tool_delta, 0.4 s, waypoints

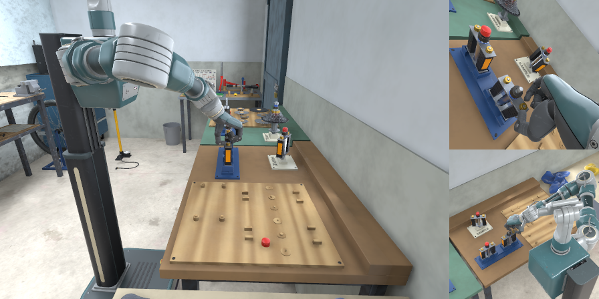R 16 333 843, 0 100 0, 88 0 48, 10, tips 18 29 106, 18 64 108, 7 43 74, -10 40 66, -22 39 60. Base. Camera 440, 0 38 92, 100 -1 0

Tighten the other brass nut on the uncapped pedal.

R500499502t500500500i500500500m500500500r500500500l500500499 B500500500
